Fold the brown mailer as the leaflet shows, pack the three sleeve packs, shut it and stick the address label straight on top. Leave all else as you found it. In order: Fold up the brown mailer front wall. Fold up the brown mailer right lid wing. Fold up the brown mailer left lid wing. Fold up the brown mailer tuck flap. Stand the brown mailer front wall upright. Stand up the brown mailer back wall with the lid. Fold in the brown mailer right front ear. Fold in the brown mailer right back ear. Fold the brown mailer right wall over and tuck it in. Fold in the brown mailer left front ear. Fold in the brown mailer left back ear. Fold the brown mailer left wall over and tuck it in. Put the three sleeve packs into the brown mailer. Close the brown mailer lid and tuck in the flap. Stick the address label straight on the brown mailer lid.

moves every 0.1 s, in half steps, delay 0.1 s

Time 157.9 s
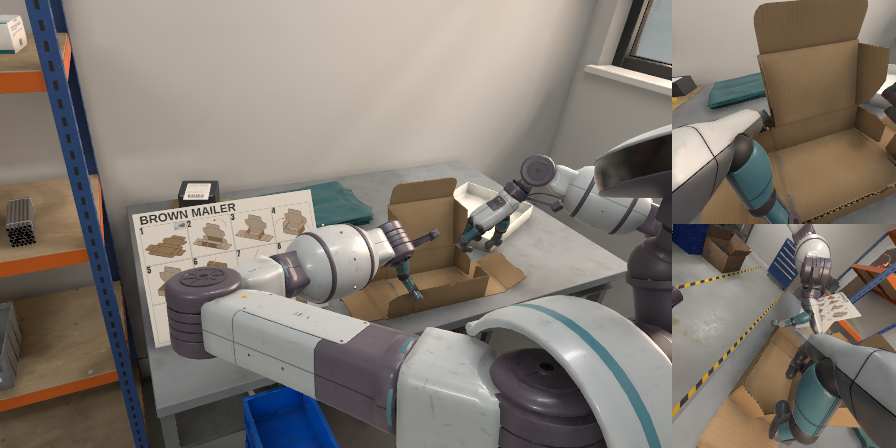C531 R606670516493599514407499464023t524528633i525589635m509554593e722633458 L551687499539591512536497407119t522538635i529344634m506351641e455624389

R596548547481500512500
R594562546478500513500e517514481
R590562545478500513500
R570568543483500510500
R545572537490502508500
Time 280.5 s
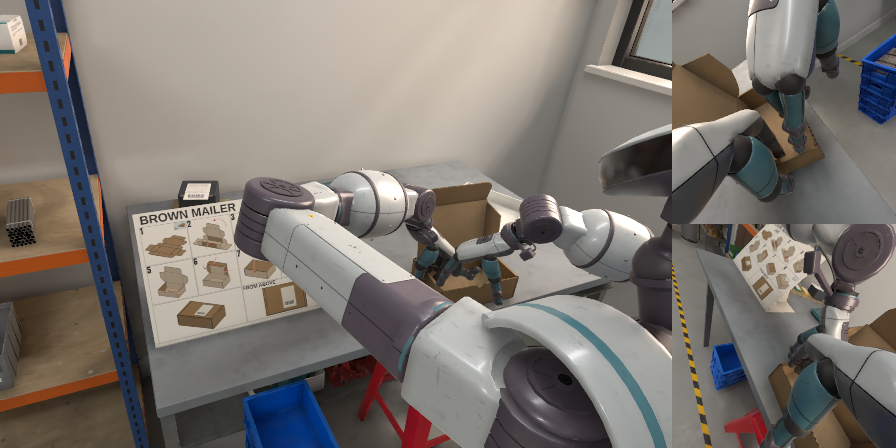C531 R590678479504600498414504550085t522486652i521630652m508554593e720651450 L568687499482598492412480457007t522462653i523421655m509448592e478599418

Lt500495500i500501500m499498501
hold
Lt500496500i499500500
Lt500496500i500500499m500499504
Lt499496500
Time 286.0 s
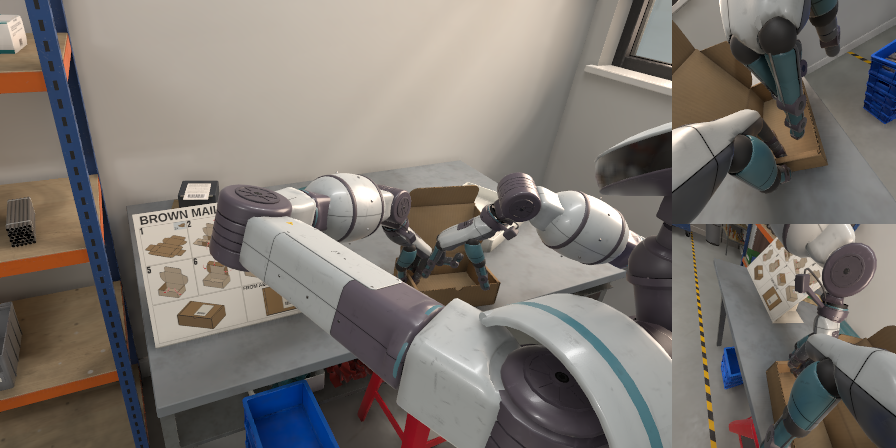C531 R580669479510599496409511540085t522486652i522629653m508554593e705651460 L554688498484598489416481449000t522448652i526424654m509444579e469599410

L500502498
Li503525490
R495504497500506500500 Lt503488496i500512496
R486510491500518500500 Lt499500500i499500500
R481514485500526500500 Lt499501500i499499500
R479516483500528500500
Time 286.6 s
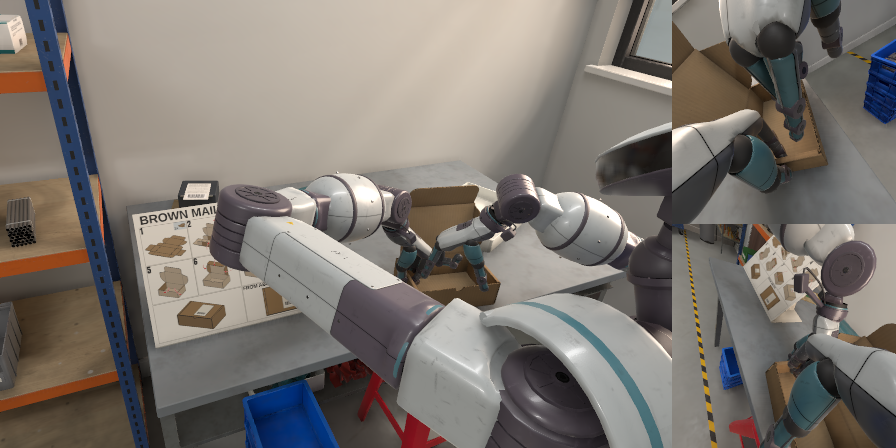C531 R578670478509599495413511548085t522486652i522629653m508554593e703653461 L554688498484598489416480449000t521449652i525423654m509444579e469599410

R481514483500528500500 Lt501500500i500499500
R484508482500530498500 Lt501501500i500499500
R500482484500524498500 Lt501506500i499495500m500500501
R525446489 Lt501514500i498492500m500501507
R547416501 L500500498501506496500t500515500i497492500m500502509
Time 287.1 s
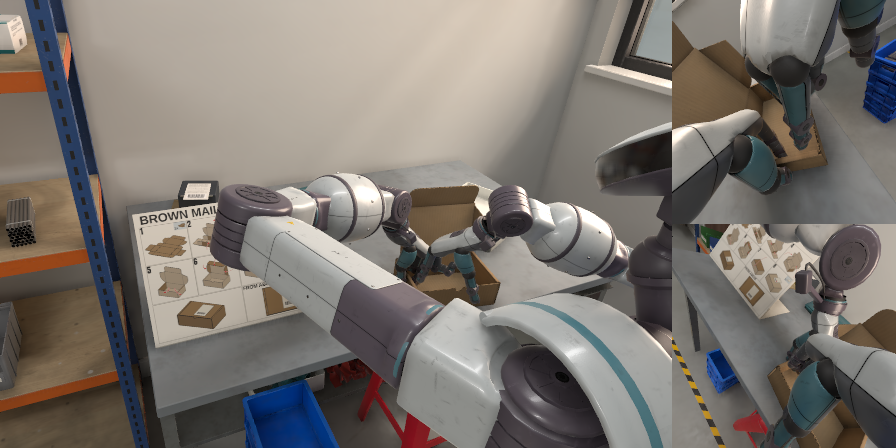C531 R575670474508599492426511566085t522486652i522629653m508554593e698655462 L554689498483598489416480449001t522453652i525419655m509444579e470599410

R555402509500498500500 L499498496504518491500t500510501i498496500m500501510
R552400524501492502500 L497498493506526485500i499501500m500499508
R546402539501486502500e541438508 L497494495506528483500m500498508
R546404552501480504500 L501484496506530481500i500503500m500499507
R547402554503478505500 L503470497506530481500i500503500
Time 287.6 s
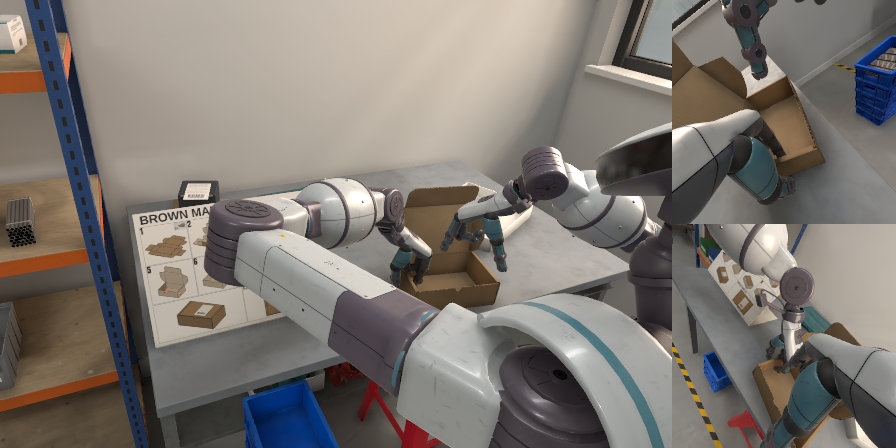C531 R587648478507600494423509563085t522486652i522629653m508554593e706644463 L554687497491599495408489462016t522466653i523414655m509445591e466605407

R547404556503478507500 L503454497506522485500i500503500m500501500e489508487
R545404555503478507500 L502440499502512492500m500501498e493482494
R545404555503478507500 L482432481e480468479
R545404554505478505500 L453438454498498500500m500500498e457468447
R532428540503484505500 L428448430498490500500e435468415
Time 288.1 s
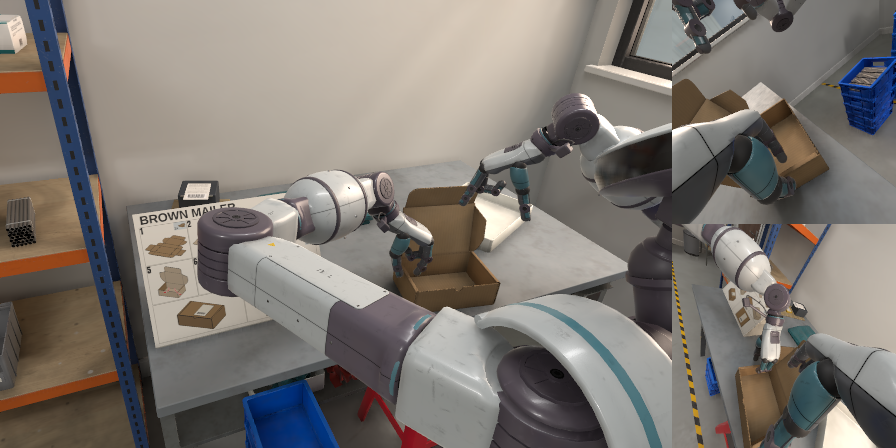C531 R600620493502600498411502545085t522486652i522629653m508554593e714630464 L553674494500600500403500478014t522465653i523418655m509446594e460604400

R512464517 L423458415498482500500e429472397
L427470407498476500500e430474385
L431472406500470500500e436472378
L436478403498468500500e441476372
L437480401498466500500e449482365
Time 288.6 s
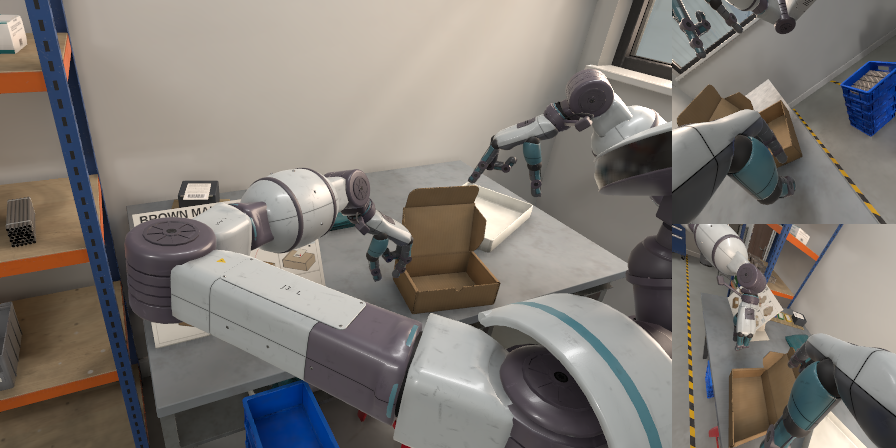C531 R603613497500600500408500540085t522486652i522629653m508554593e713628465 L536665475500600500408500462014t522466653i523418655m509446593e446598377

L434478403498466500500e459484365
L432480402498466500500e468490363
L434480403498466500500e477496361
L434478405498466500500e483500352
L451486427498476500500
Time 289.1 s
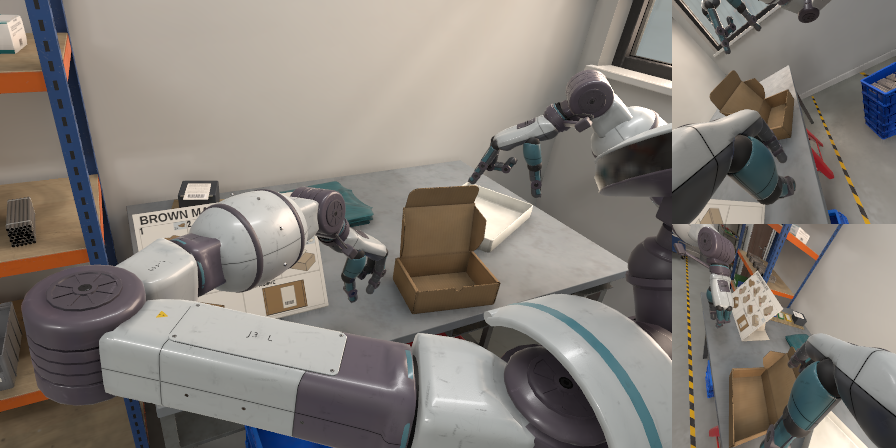C531 R603613497500600500408500540085t522486652i522629653m508554593e714628465 L519659449500600500424500436014t522466653i523418655m509446593e436595341

L478494464498488501500
L497500495498498501500
hold
hold
hold
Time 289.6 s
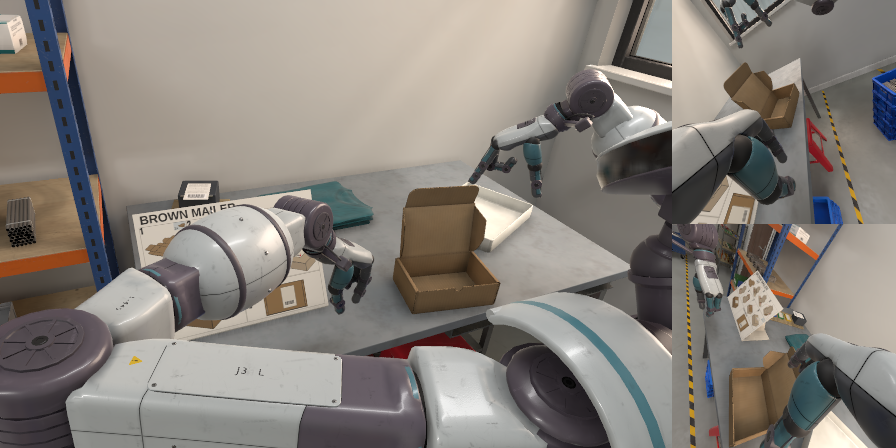C531 R603614497500600499409500540085t522486652i522629653m508554593e714628464 L513658440500600499431500427014t522466653i523418655m509446593e435595327

L499498498
R501498496 L499496496
R500498498 L499496496
R500498498 L501496496
L500498498
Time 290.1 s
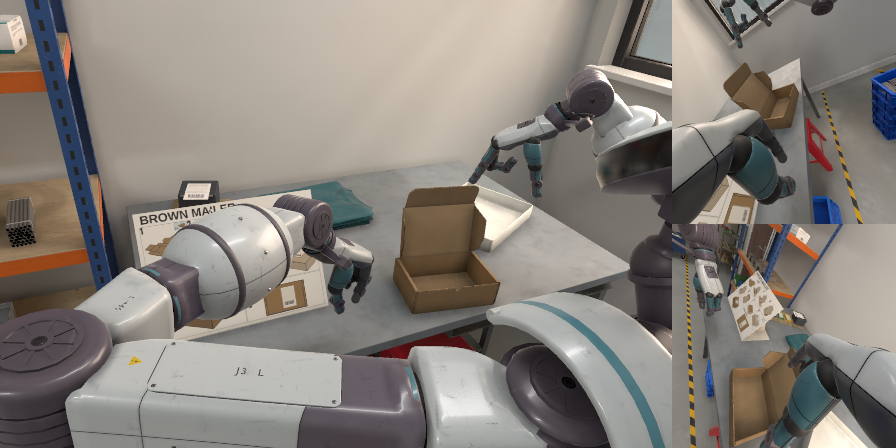C531 R603613497500600500408500540085t522486652i522629653m508554593e714628465 L512657439500600499431500427014t522466653i523418655m509446593e435595326

hold
hold
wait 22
Ri501501500m500500504
Ri503501500m500501522
Ri506501500m498524548
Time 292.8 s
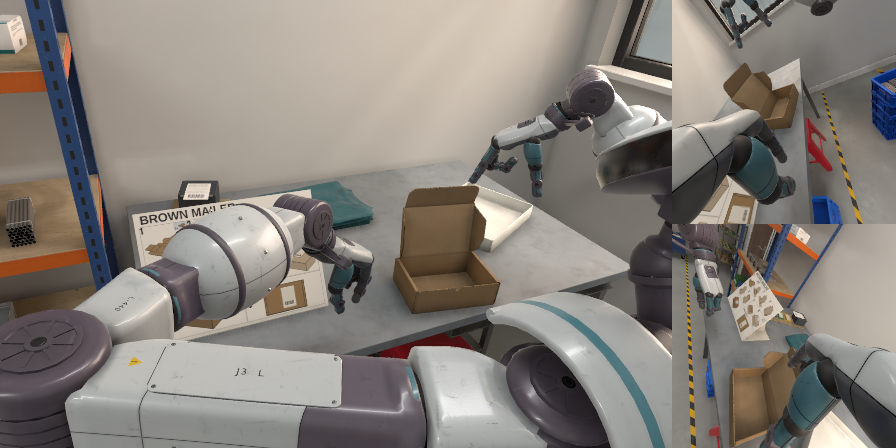C531 R603613496500600500408500540085t522486652i523630653m508553599e714628464 L513657439500600499431500427014t522466653i523418655m509446593e435595326

Ri507500501m498560555
Rm498572539
Rm500554514
Rm500525501
Rm500508499
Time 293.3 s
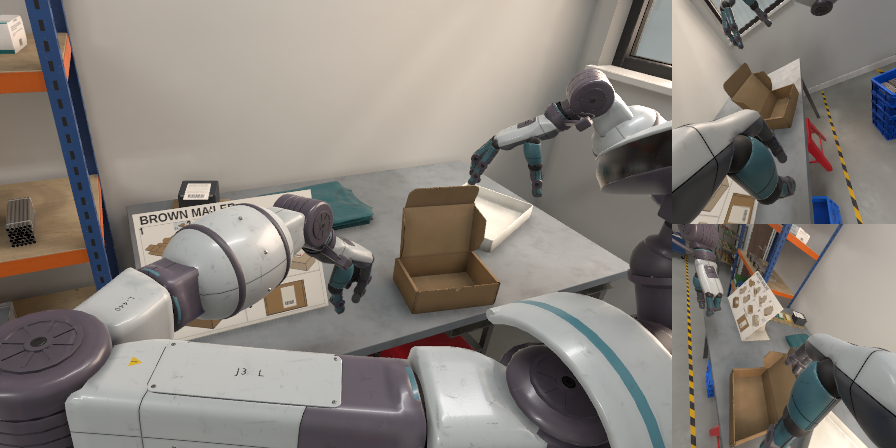C531 R603613496500600500408500540119t522486652i530630654m506628655e714628465 L513657439500600499431500427014t522466653i523418655m509446593e435595326

hold
Re511484498
Re526464494
Re533450491
R502498500500500500500e533448489
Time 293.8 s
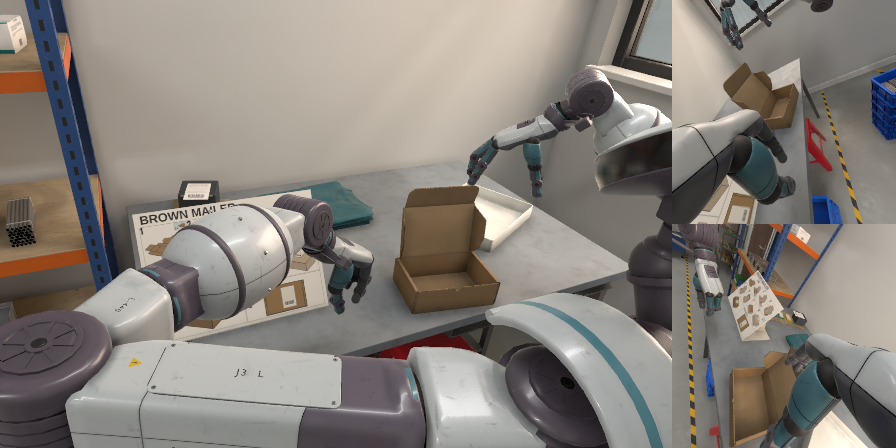C531 R603613496501600500408501540119t522486652i530630654m506630654e718622464 L513657439500600499431500427014t522466653i523418655m509446593e435596326

Re529450488
Re530450486
Re528452486
Re524454487
Re526456485
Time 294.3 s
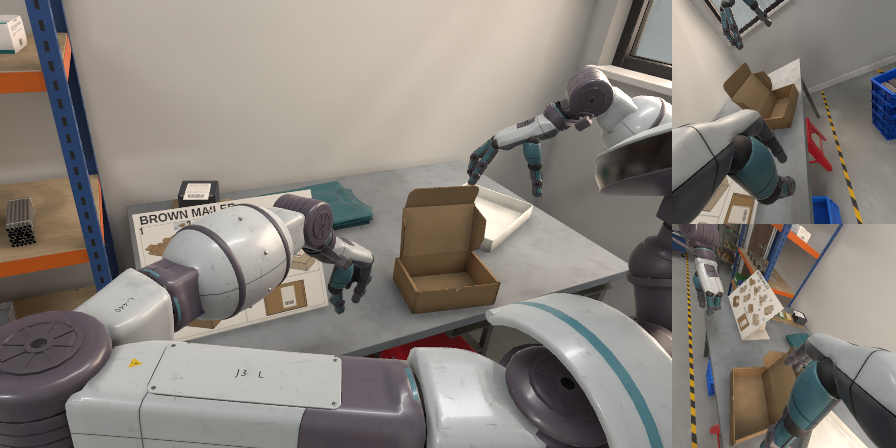C531 R603613497501600499408501540119t522486652i530630654m506630654e724609461 L513657439500600499431500427014t522466653i523418655m509446593e435595326

Re522456487
Re517460488
Re517462488
Re515460487
Re515462487
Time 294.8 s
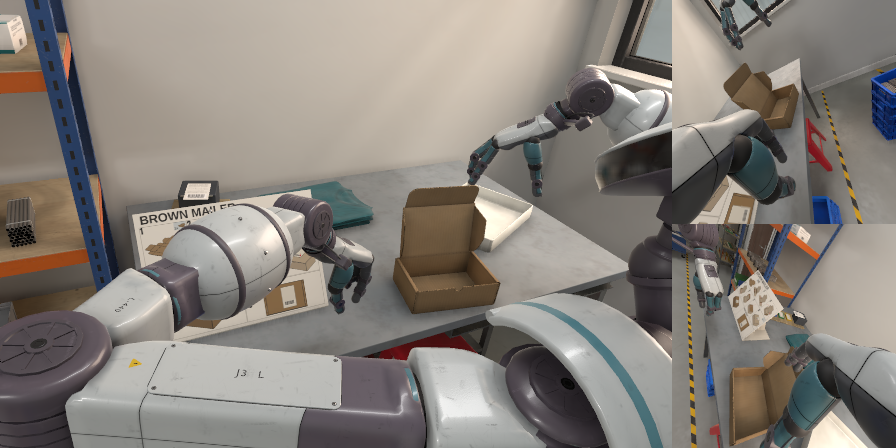C531 R603613497501600499408501540119t522486652i530629654m506630654e728600458 L513657439500600499431499427014t522466653i523418655m509446593e435596326

Re511458488
Re511464488
Re510464490
Re509464488 Le500502500
Re509466490 Le498504500
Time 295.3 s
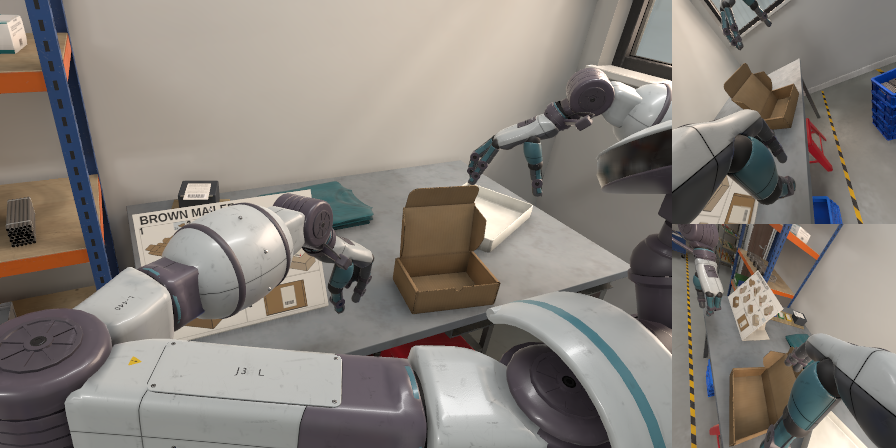C531 R603613497501600499408501540119t522486652i530629654m506630654e731589455 L513657439500600499431499428014t522466653i523418655m509446593e435595326

Re505462489
Re505464489
Re505466489
Re505468489
Re503464488
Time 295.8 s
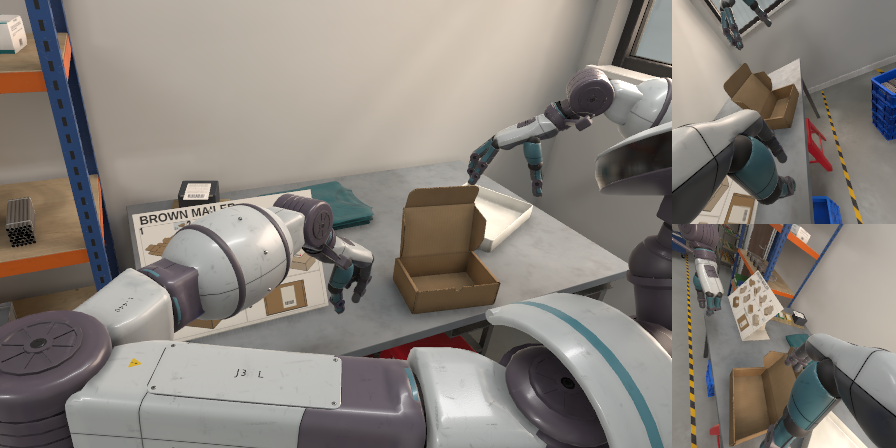C531 R603613497501600500408501540119t522486652i530629654m506630654e733580452 L513657439500600499431500427014t522466653i523418655m509446593e435595326

hold
Re501484494
hold
R500500500
hold
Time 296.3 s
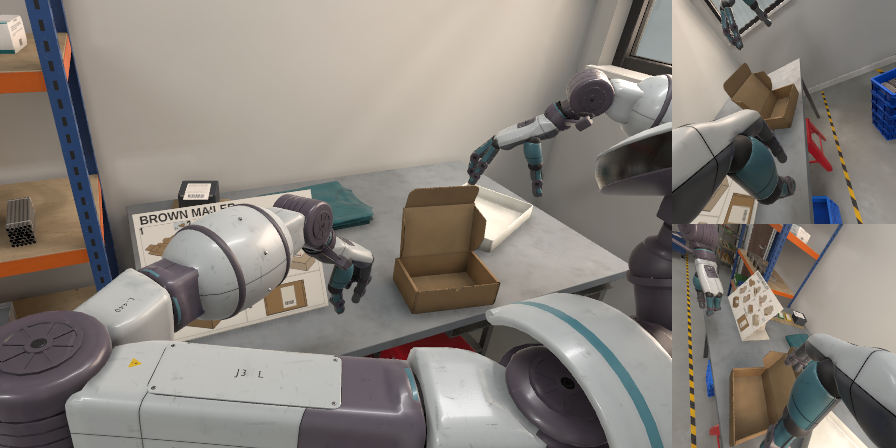C531 R603613497501600500408501540119t522486652i530629654m506630654e733576451 L513657439500600499431500427014t522466653i523418655m509446593e435595326

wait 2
B503500504
B512499514
B524499528
B536499542
B546500554
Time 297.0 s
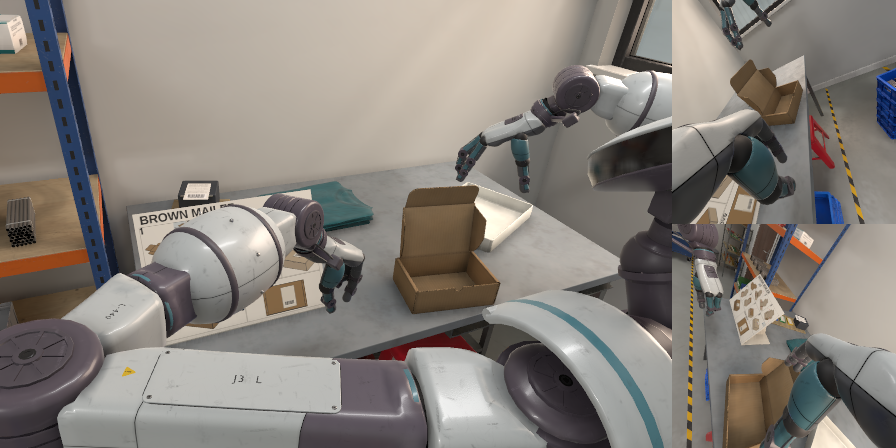C531 R589612502500600500406500534119t522486652i530629654m506630654e722576467 L503656439500600500436500423014t522466653i523418655m509446593e432595322

B555500564
B562500572
B566500577
B568501579
B567501578
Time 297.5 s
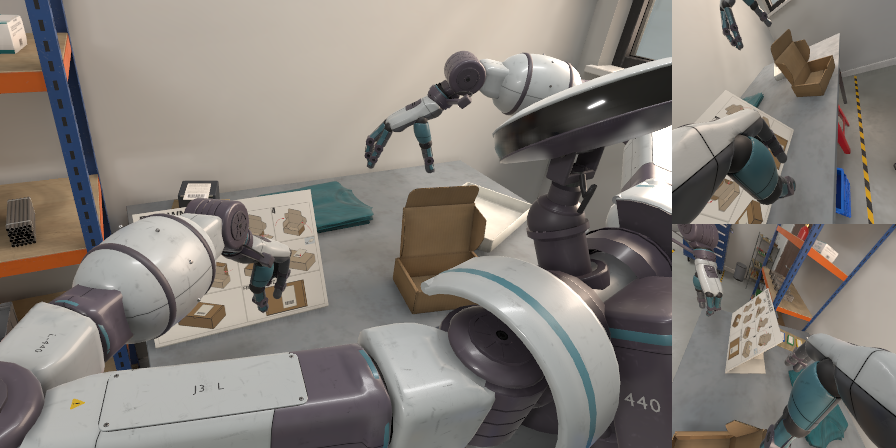C531 R531613521501600500400501509119t522486652i530629654m506630654e669576519 L464657437500600499458499409014t522466653i523418655m509446593e426595305

B564501575
B559501570
B551500561
B542500550
B531499537
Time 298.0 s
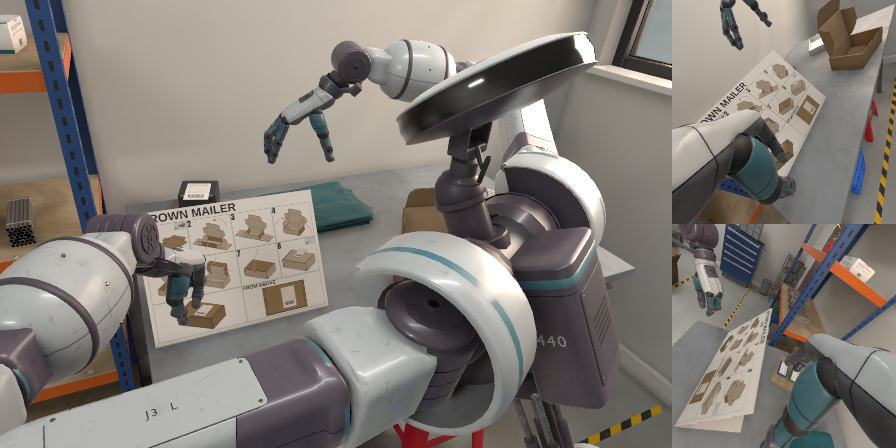C531 R475613523501600500401501485119t522486652i530629654m506630654e610576553 L429657426501600499480500402014t522466653i523418655m509446593e424596288

B520499523
B508499510
hold
hold
hold
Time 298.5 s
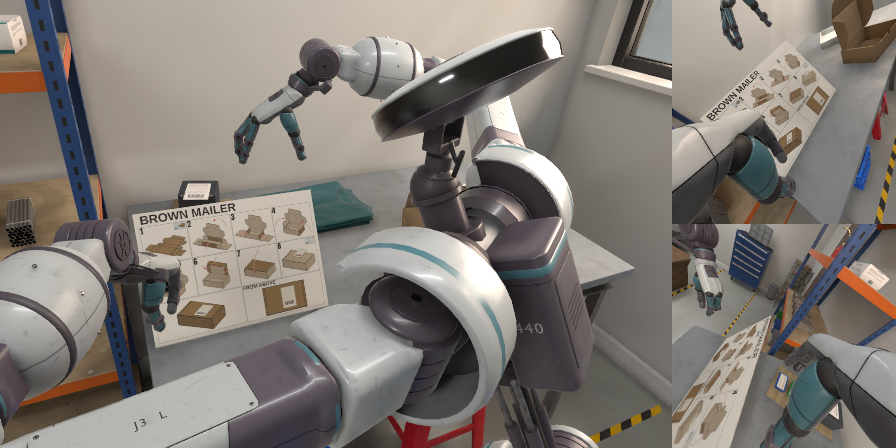C531 R467613521501600500402501481119t522486652i530629654m506630654e600576557 L425656423501600499484500401014t522466653i523418655m509446593e425595286

hold
hold
hold
hold
hold
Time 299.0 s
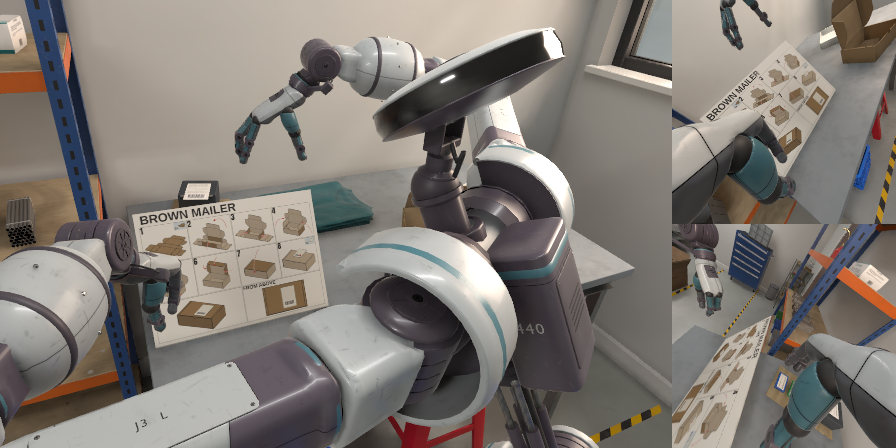C531 R466613522501600500402501481119t522486652i530629654m506630654e600576557 L424657423501600499484499401014t522466653i523418655m509446593e424595286

hold
hold
R472524526503500500500t500506501i500496501m500499500
R444546551507500502500t500509501i500493501m500496500
R431560566508500503500i500493501m500495500e452506506
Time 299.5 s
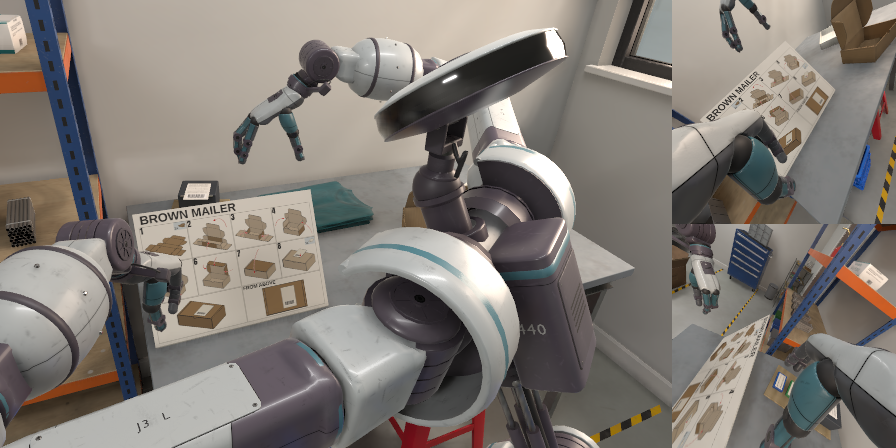C531 R463616525500600501402501481119t522489652i530627654m506630654e598576558 L425656423501600499484500401014t522466653i523418655m509446593e424595286

R429560568508502503500i500496500m500495500
R432558565510502505500m500495500
R433558564510502505500m500496500
R432556565510502505500e446512503
R431558566510500505500e441506500
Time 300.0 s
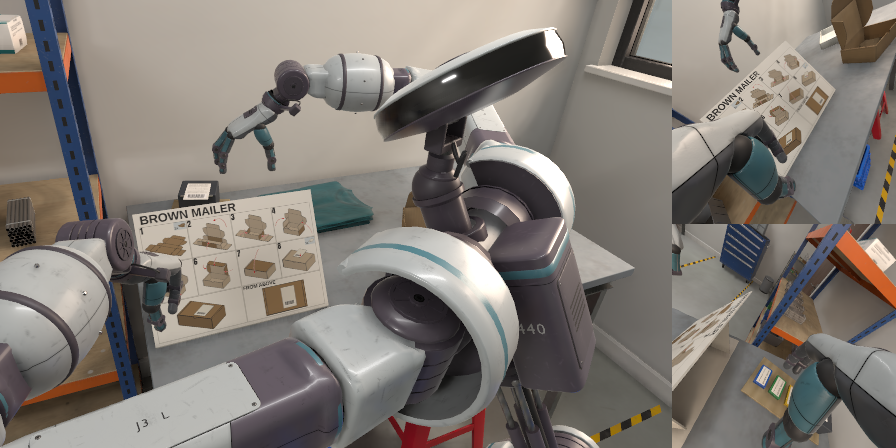C531 R445630542498600508402500482106t522495653i530621655m506622654e585579559 L425657423501600499484499401014t522466653i523418655m509446593e424595286

R431560566511500503500
R430560566511502503500
R429554565510502505500
R432556565510500505500e438524497
R432558565510500505500e437520493
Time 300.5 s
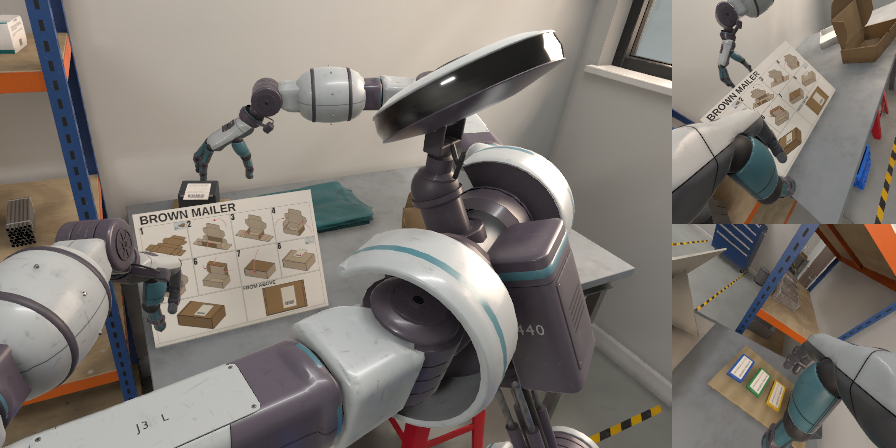C531 R426646560496599516401499483106t522495653i530621655m506622654e566585559 L425657423501600499484499401014t522466653i523418655m509446593e424596286

R430558566511502506500e432522491
R432562565510502505500e431532490
R432560565511502503500e428538487
R429554565513500505500e427536483
R434552561511500506500e430532480
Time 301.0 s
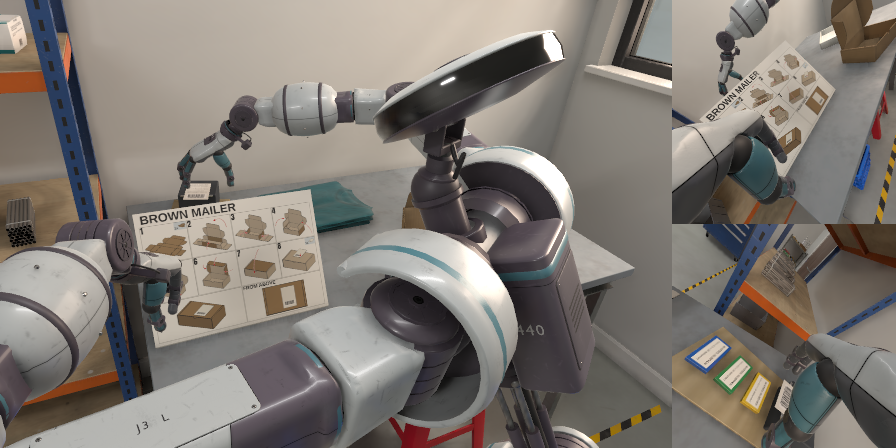C531 R408661577494597524401498484106t522495653i530621655m506622654e547592556 L424656423501600499484499401014t522466653i523418655m509446593e424595286

R459538541e452526487
hold
R500498503
hold
hold
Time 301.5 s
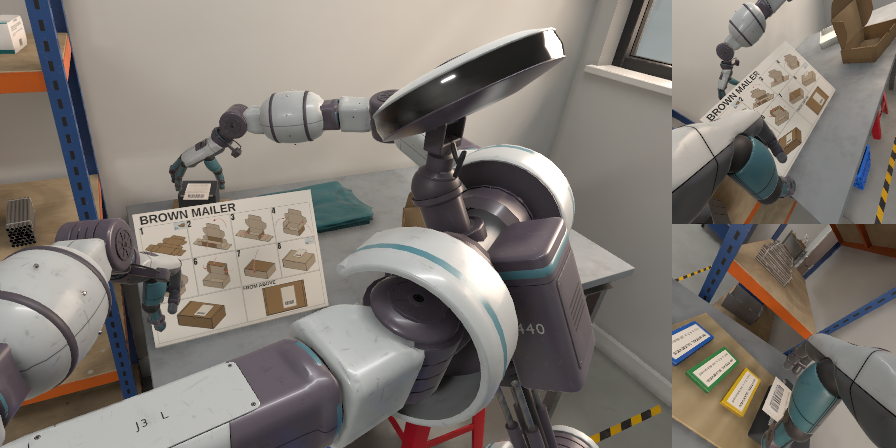C531 R403665582492596526401497484106t522495653i530621655m506622654e542596554 L425657423501600499484500401014t522466653i523418655m509446593e424595286

R499502501
R491514487
R481532461500502500500
R478556449
R483574464e479522492
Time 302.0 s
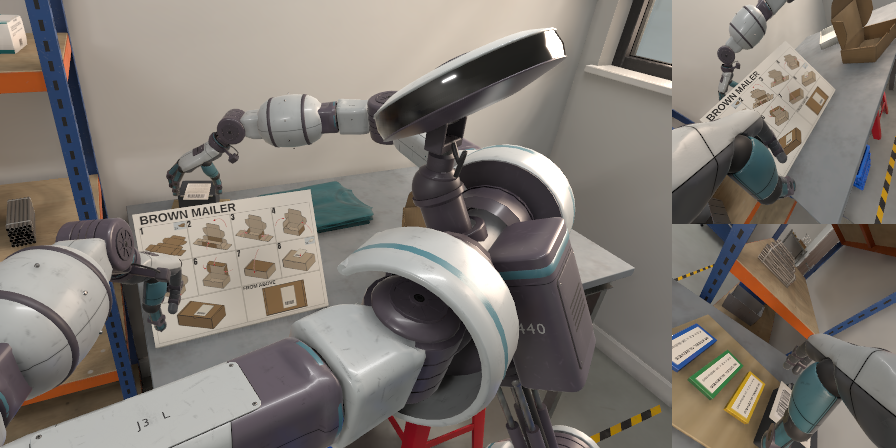C531 R400671577492596526401497484106t522495653i530621655m506622654e539597553 L425657423501600499484499401014t522466653i523418655m509446593e424595286

R492580483
R499572496
R501560499
R500548500
R499534499
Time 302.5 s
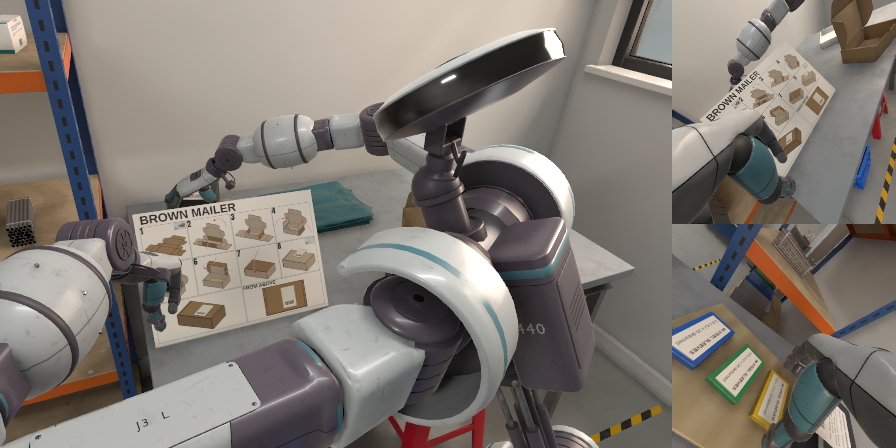C531 R399688575493596526401497485106t522495653i530621655m506622654e536604552 L425657423501600499484499401014t522466653i523418655m509446593e424595286

hold
R500504500
hold
hold
hold
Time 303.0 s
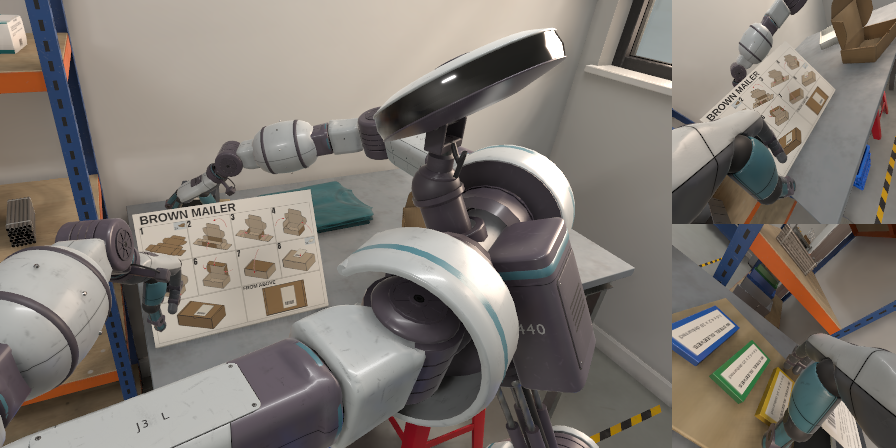C531 R399691574492596526401496484106t522495653i530621655m506622654e536606552 L425657423501600499484500401014t522466653i523418655m509446593e424595286

hold
R499500501
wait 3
R500504500
R500508500
R500510500
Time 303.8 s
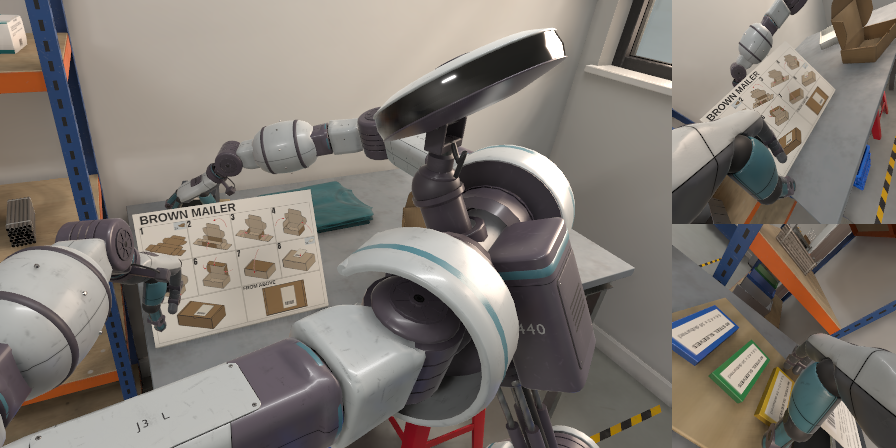C531 R399691575492596527401496484106t522495653i530621655m506622654e535607552 L425657423501600499484500401014t522466653i523418655m509446593e424595286

R500510500e496496498
R500510500e496496498
R500500500e500502500
Rt500500501
hold
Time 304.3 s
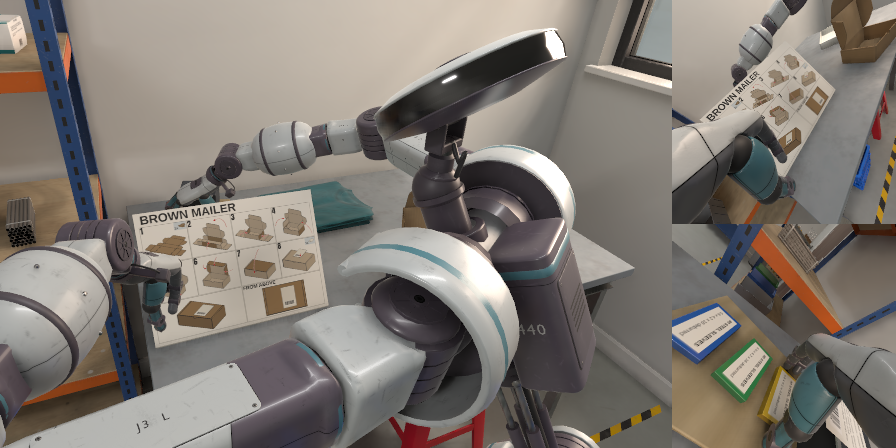C531 R399692574493596527401497484106t521495653i530621655m506622654e535607551 L425657423501600499484500401014t522466653i523418655m509446593e424595286

hold
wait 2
Ri500499500m500499500
R501500501t500503500i500495500m500495500
Rt500507500i500492500m500492500
Rt500510500i500490500m500490500
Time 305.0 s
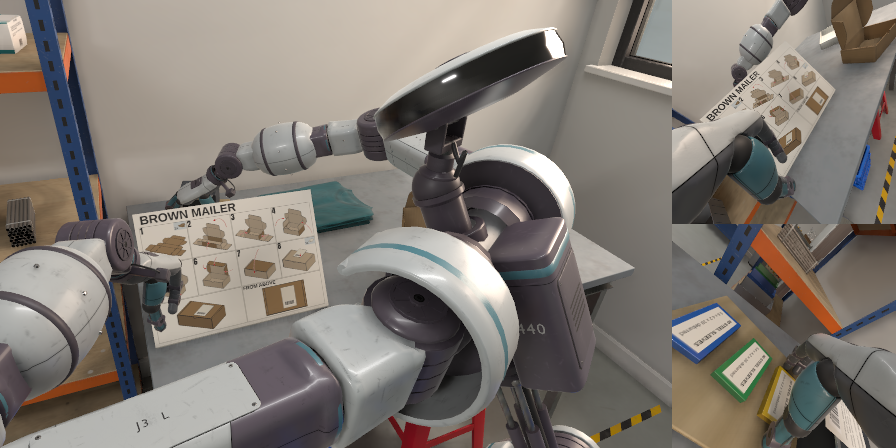C531 R399692575493596527401497484105t521495654i530620655m506620654e535607551 L425657423501600499484500401014t522466653i523418655m509446593e424595286

Rt500511500i500490500m500489500
R497500500t500510500i500499500m500495500
R497500500500500500500t501500500i500503500m500496500
Rt501505501i500496500m500499500
Rt501511501i500490500m500496500
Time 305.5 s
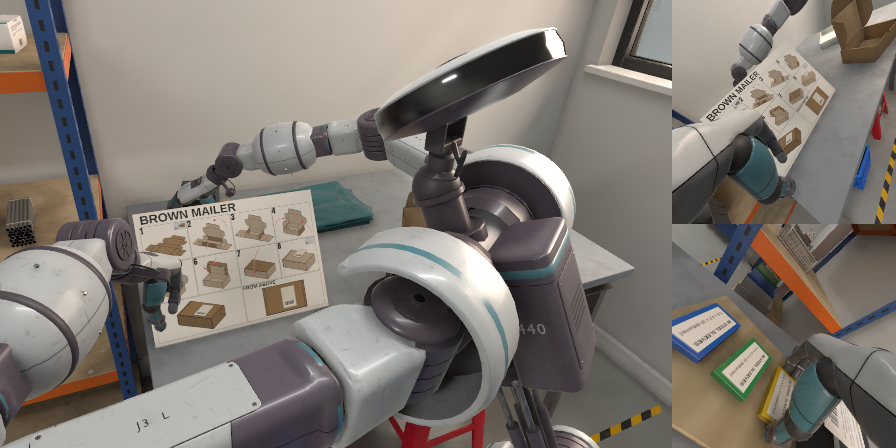C531 R399692575493596527401497484087t521503653i530612655m506610654e535607551 L425657423501600499484500401014t522466653i523418655m509446593e424595286

Rt500520500i500485500m500494499
Ri500488500
Rt501520500i500488500m500494499
Ri499487500m500494500
hold
hold
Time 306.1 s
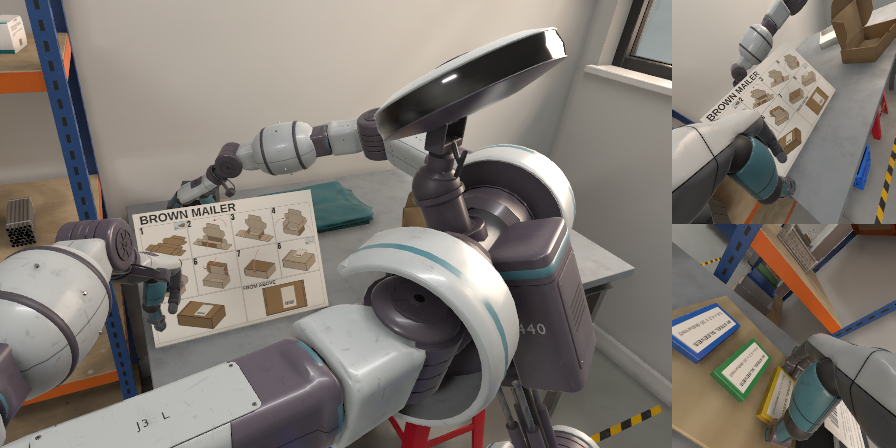C531 R399692575493596527401497485084t521504654i530609655m506608654e535607551 L425657423501600499484500401014t522466653i523418655m509446593e424595286

hold
R500484500
R500466500
R500456492500502500500
R504462478
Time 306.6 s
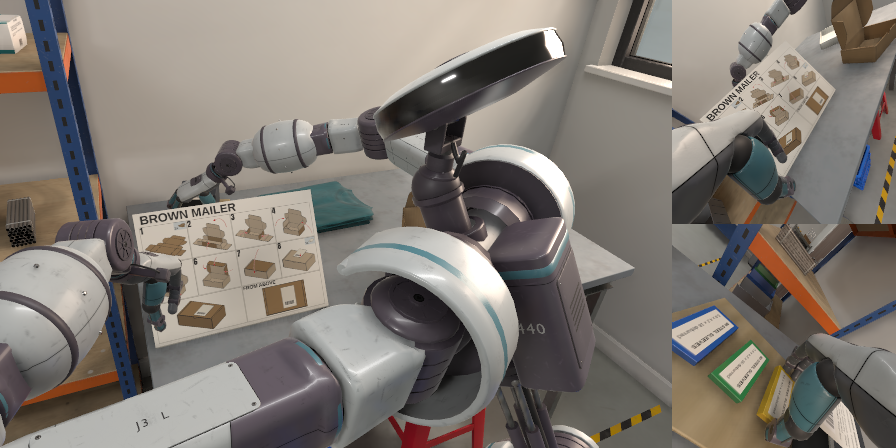C531 R399689575493596527401497484082t521505654i530610655m506605654e536606552 L424657423501600499484500401014t522466653i523418655m509446593e424595286

R506478454500506500500
R509492435500510500500e506468503
R511504423499512499500e501474501
R509504427499510499500e500482500
R507512448500506500500
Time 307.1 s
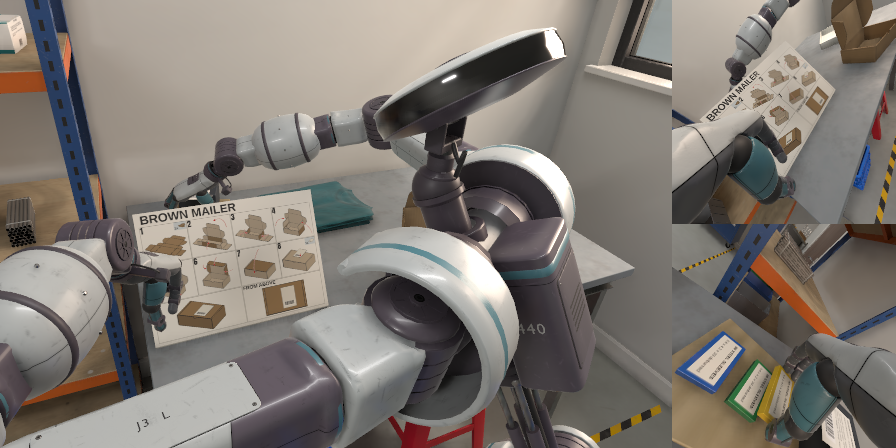C531 R401685561495596527400497492082t521505654i530610655m506605654e538598553 L425657423501600499484500401014t522466653i523418655m509446593e424596286

R501514472500504500500
R503522489
R500520497
R500512500
Rt500519500i500486500m501499501
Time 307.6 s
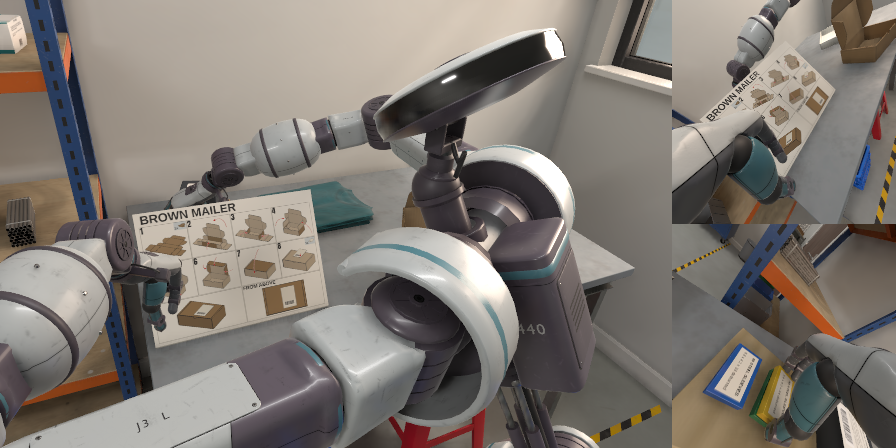C531 R401688555495596527400496494082t521505654i530609655m505605654e537600553 L425657423501600499484500401014t522466653i523418655m509446593e424595286

hold
hold
R499502501500500500500
hold
hold
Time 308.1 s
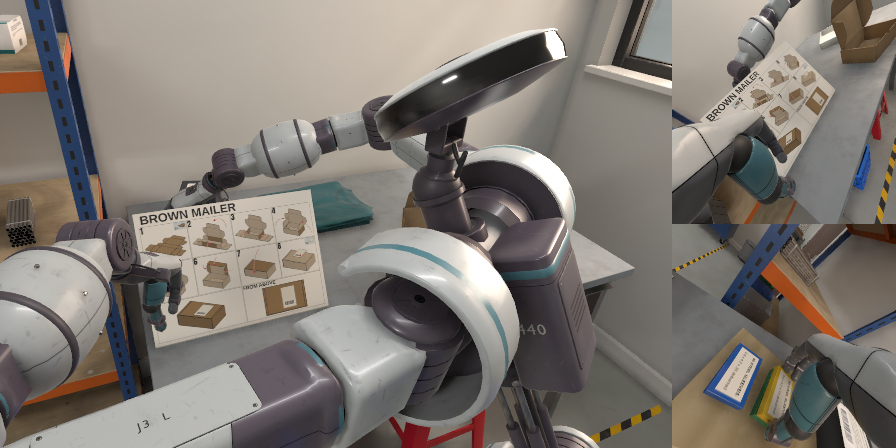C531 R401688555494596528400495495082t521505654i531610655m506605654e538600553 L425657423501600499484500401014t522466653i523418655m509446593e424596286

hold
R500500500500500500500
hold
hold
hold
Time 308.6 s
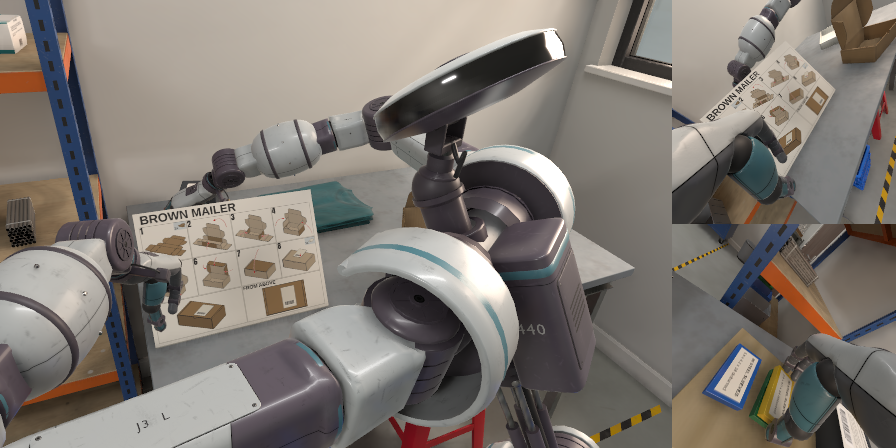C531 R401688555494596528400495495082t520505654i531610655m506605654e538600553 L425657423501600499484500401014t522466653i523418655m509446593e424596286

hold
R500500500
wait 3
R500502500t501511500i499491500m500499500
R501508501499500499500t500502500i500499500m500499500
R501510501499500496500t500499500i500501500m500501500
hold
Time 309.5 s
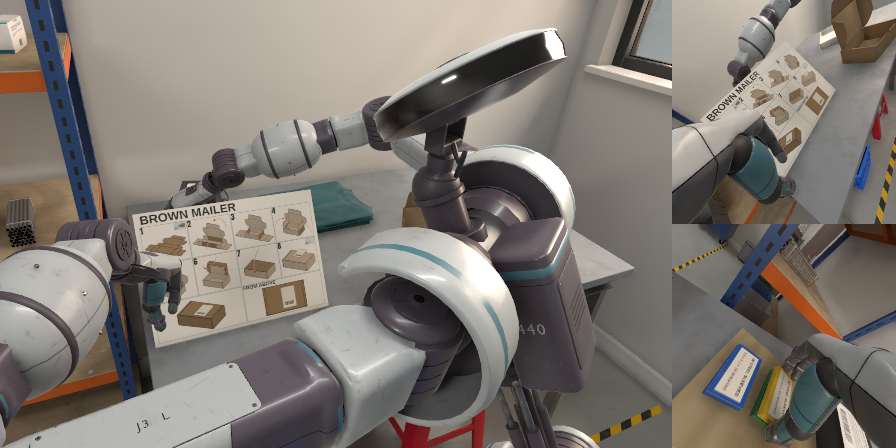C531 R401688555494596528400496495084t520504653i531611655m506605654e538600553 L425657423501600499484500401014t522466653i523418655m509446593e424596286

R501508501t500499500i500501500m500502500
Ri500501500
Rt500496500i500504500m500506501
Rt501492500i500509500m500514501
Rt501491500i499509500m500519500
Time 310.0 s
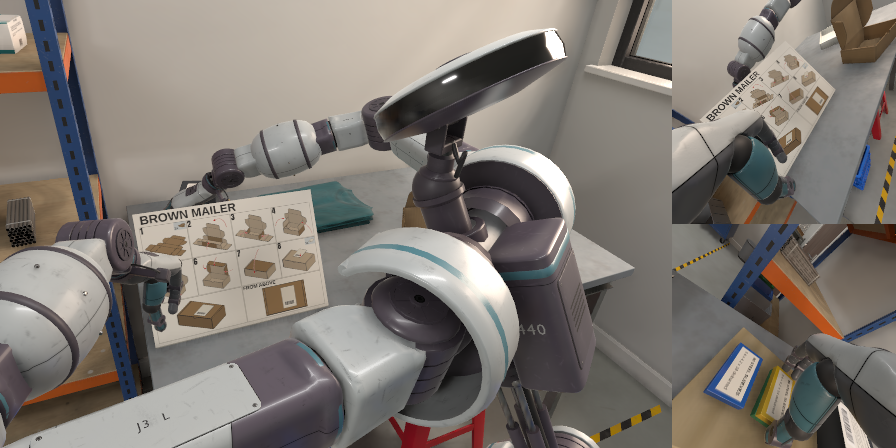C531 R401688555495596528400496495090t520501653i531614655m506609654e538600553 L425657423501600499484500401014t522466653i523418655m509446593e424596286

Rm500517499
Rt501499500i499501500m500505500
Rm500497500
hold
Rm500497500
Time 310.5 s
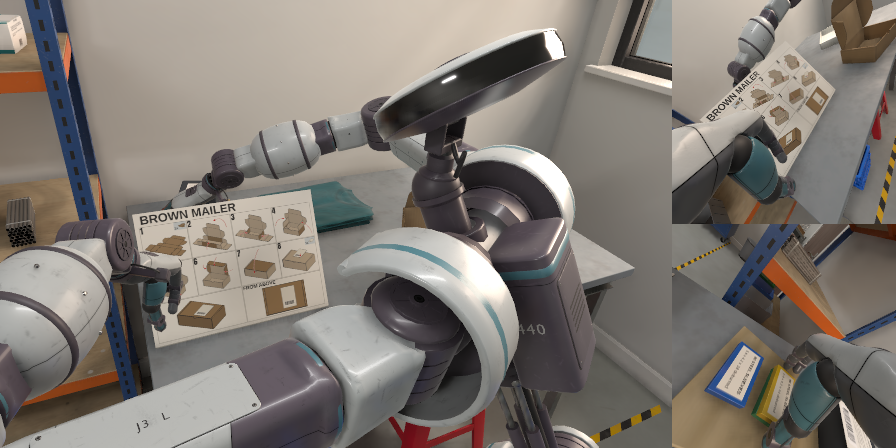C531 R401689555496596528400497495107t522495653i530621655m506622654e537600553 L425657423501600499484500401014t522466653i523418655m509446593e424596286

R500502503494500500500
R500502506480498496500
R500504508472498496500
R498510507476500498500
R500516503486500499500
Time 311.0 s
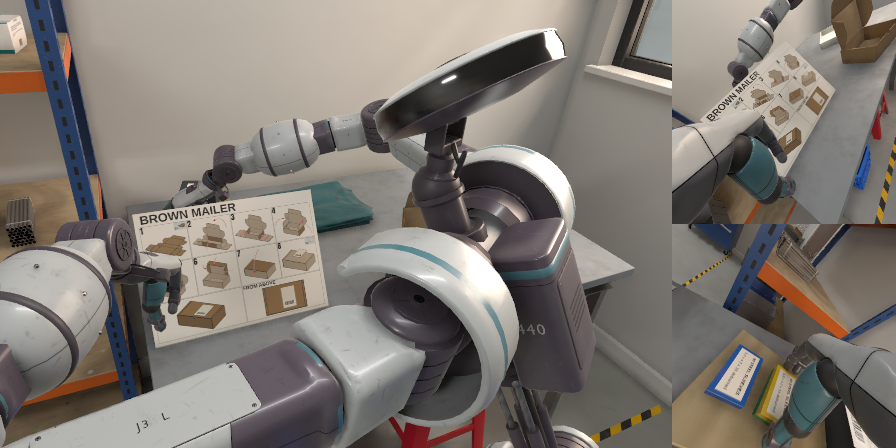C531 R401690555497599515400498494106t522495653i530621655m506622654e537602553 L425657423501600499484500401014t522466653i523418655m509446593e424596286

R500518500
R500514500
R499508499
R500504500
hold
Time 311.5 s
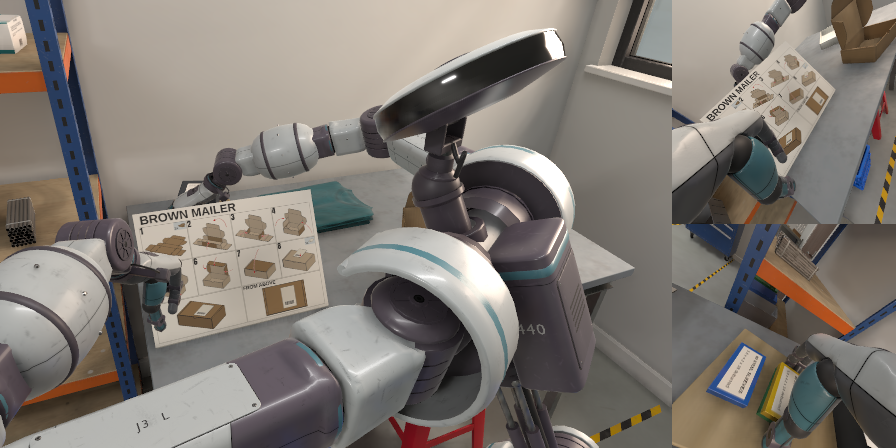C531 R401693555498599511400498494106t522495653i530621655m506622654e537605552 L425657423501600499484500401014t522466653i523418655m509446593e424596286

hold
R500500500t500502500i500498500m500497500
R500498500t500505500i500494500m500493500
Rt500509500i500491500m500490500e500492500
Rt500511500i500490500m500489500
Rt500511500i500496500m500495500
Rt500499500i500501500m500501500
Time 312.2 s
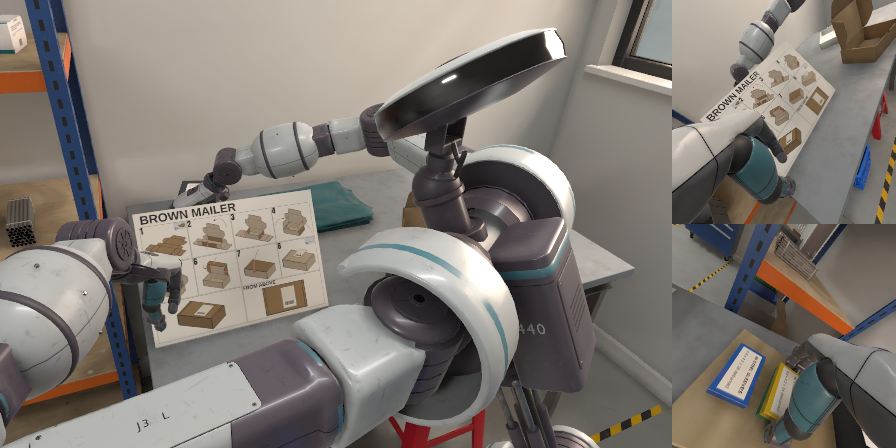C531 R401693555498599511400498494088t522503653i530612655m506611654e537604552 L425657423501600499484500401014t522466653i523418655m509446593e424595286

Rt500506501i500497500m500499500
Rt501513501i500491501m500496500
Rt501517501i500489501m500494500
hold
R499498501t500518500i500488500m500493500
R499484501
R499468499
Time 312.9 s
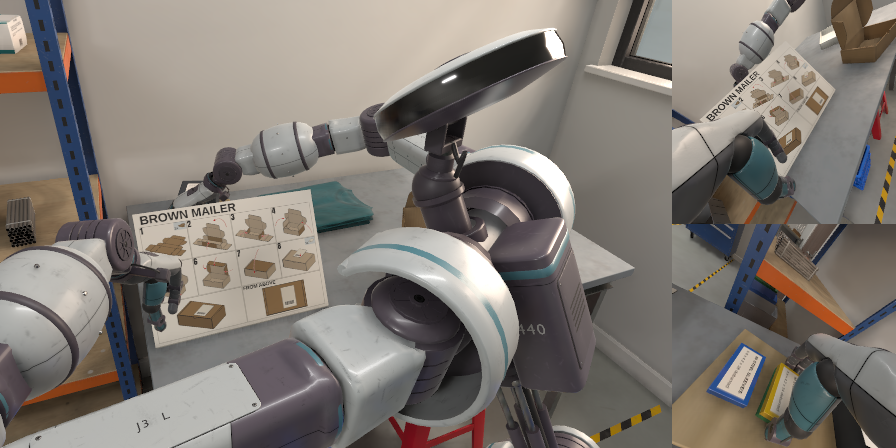C531 R401692555498599511400498494085t522505654i530610655m506611655e537604552 L425657423501600499484500401014t522466653i523418655m509446593e424595286

R500456492
R504458478500496500500
R508474455499492499500e506484503
R507490434497488500500e504486502
R508502422500488500500
